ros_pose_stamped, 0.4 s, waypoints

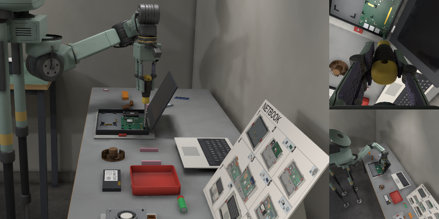R 595 -176 186, 0 -1 -100, 92 39 -1, 31. Base. Camera 486 -1881 592, 10 96 -28, 99 -9 4
pose: {position: {x: 0.5951, y: -0.1759, z: 0.1864}, orientation: {x: -0.551, y: -0.834, z: 0.004, w: 0.000}}
gripper: {position: 0.0308}
base: {forward: 0.0000, left: 0.0000, turn_left: 0.000}

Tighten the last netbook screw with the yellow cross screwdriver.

pose: {position: {x: 0.5946, y: -0.1745, z: 0.1904}, orientation: {x: -0.541, y: -0.841, z: 0.003, w: -0.001}}
gripper: {position: 0.0213}
base: {forward: 0.0001, left: 0.0001, turn_left: 0.000}
